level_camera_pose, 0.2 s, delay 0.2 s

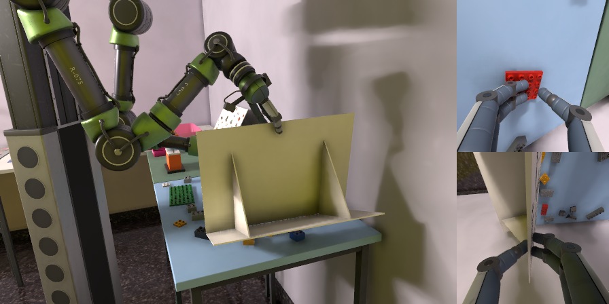R 112 155 793, 47 87 15, -31 0 95, 0, tips 0 -11 144, 12 7 146, -12 2 144. L -31 459 1286, 21 90 38, 5 -40 92, 15, tips 0 17 146, 12 -15 146, -12 -15 146. Base. Camera 492, -2 26 97, 100 6 0
R528539448547587515469500595000t500500500i500500500m500500500 L492615571521590538505460592015t500500500i500500500m500500500 B500500500

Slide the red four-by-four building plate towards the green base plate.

Rt500511496i500492497m500490494 L474615565521590538505460592016
